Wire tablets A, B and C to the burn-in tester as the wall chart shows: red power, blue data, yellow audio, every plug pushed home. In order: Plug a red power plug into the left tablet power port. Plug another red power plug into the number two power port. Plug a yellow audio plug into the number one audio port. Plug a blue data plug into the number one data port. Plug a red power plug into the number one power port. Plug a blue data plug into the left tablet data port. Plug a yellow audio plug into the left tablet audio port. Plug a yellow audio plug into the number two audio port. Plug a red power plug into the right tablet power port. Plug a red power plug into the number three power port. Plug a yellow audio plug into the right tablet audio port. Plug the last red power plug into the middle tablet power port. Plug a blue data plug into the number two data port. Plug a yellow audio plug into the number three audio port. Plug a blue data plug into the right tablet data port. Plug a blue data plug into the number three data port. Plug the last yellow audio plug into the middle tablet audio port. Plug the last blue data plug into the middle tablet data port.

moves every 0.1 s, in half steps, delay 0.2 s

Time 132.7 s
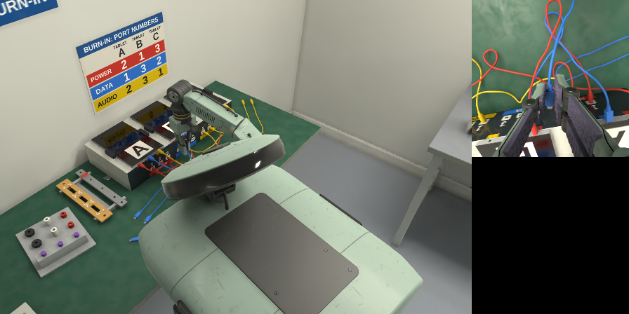C543 R457748535500600499428499430012e522710480

R522530586504484500500e456518524
R513552559e475524518
R507572532502498498500
R501576514
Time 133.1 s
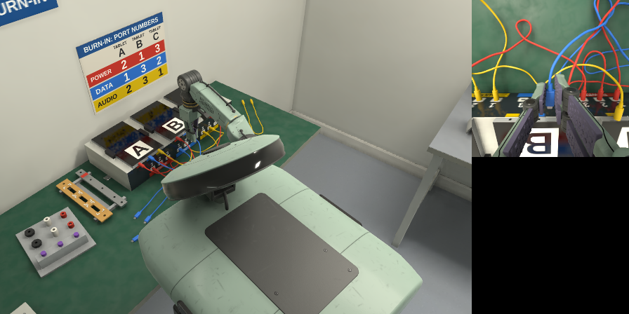C543 R462752555499600499440499420012e514714484

R499568506
R493552507502500500500
R487538509
R491520507
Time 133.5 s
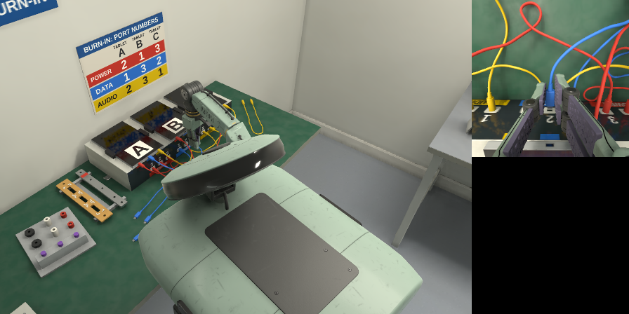C543 R463768558500600499441499420012e515722486

R496508502
hold
hold
hold
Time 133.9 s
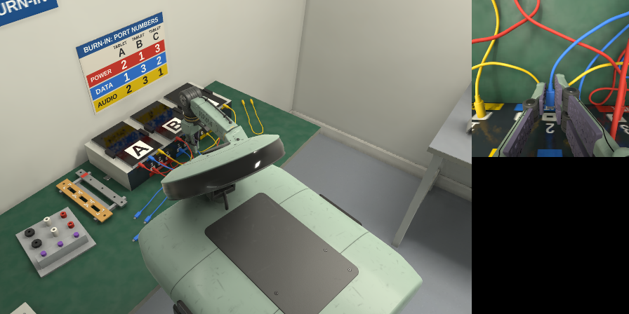C543 R461772559500600500441500419012e513724487

R498496502
R494496505
R492498505
R493500507
R493500507e488492503
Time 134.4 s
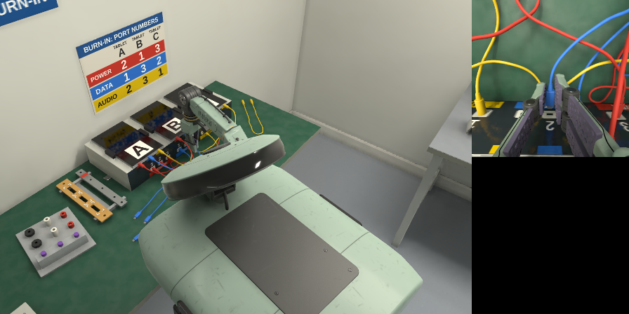C543 R460771560500600500441500420012e512723487

R491500507
R493498507
R493500507
R491500507
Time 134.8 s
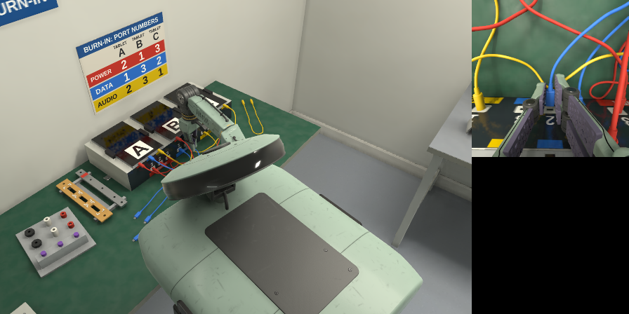C543 R458771561500600499441500419012e509722488

R489500507
R487500509
R485500511
R481502514
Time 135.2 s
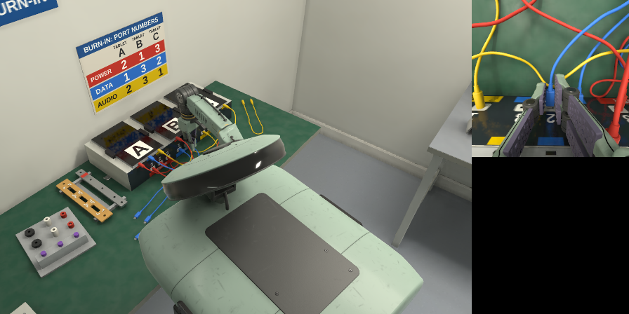C543 R458771561501600498441499420012e507723488

R483502514
hold
hold
hold
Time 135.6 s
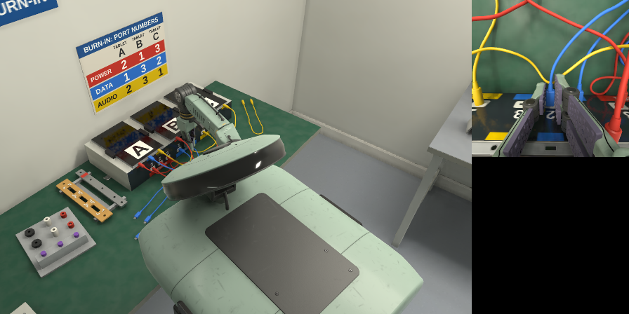C543 R457771562501600498441499419012e505723489

R494500505
R498500500504500504514
R500500500
hold
R500500500
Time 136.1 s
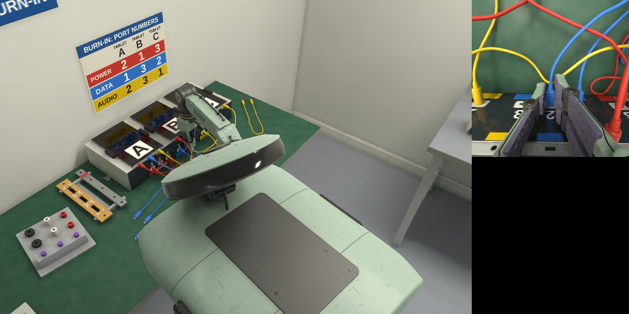C543 R456771562500600500441500419014e507723489

hold
hold
R500496500
R502472500
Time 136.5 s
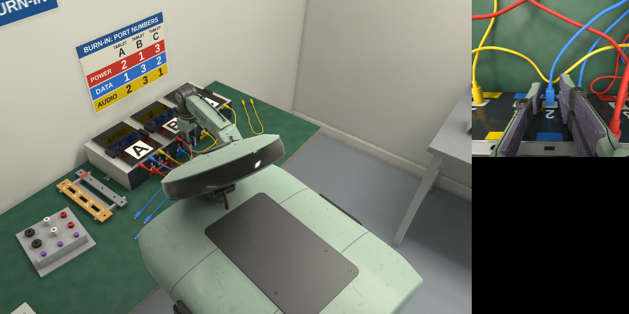C543 R456771562500600500441500419026e507723488

R502442500
R502426498502500500500e490460495
R504418496e491456491
R515416489e499456488
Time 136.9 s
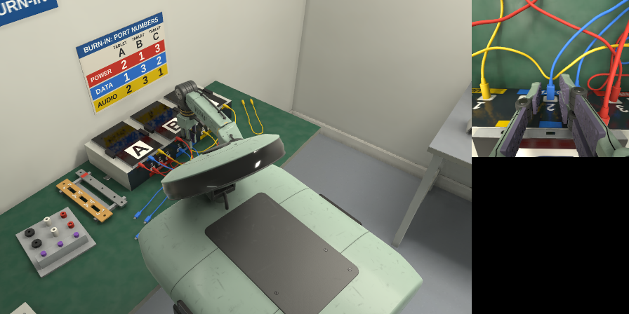C543 R457763562500600500441500419026e506717488

R526418480e515456483
R547438464500500502500
R564464452
R568486450
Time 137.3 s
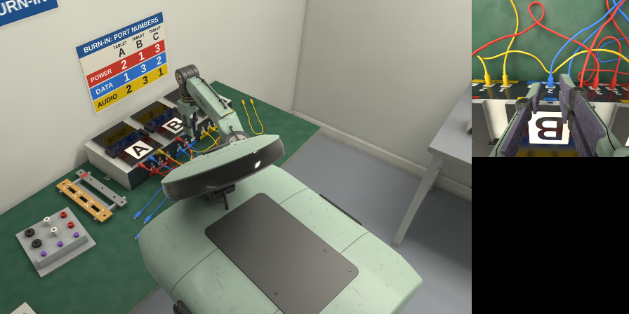C543 R461745558500600501441501419026e511709484

R558498455
R536502473e544500476
hold
R500502500500500500500
